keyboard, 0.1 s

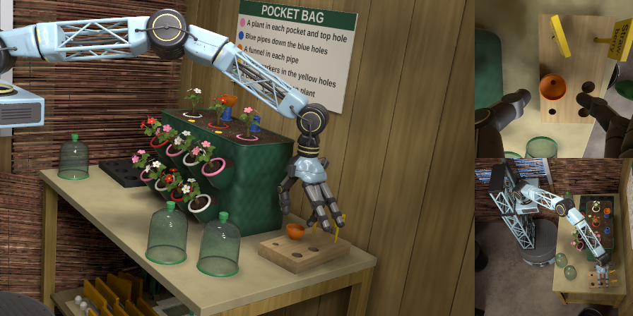R 240 569 1526, 0 100 0, 67 0 -74, 71, tips 0 -48 176, 30 125 157, 0 46 178, -30 125 157. Camera 682, 3 27 96, 99 -11 0

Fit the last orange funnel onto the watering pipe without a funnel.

> f8 x6 thumb 0 1 0 index 0 -2 1 middle 0 -4 -1 ring 0 -1 0
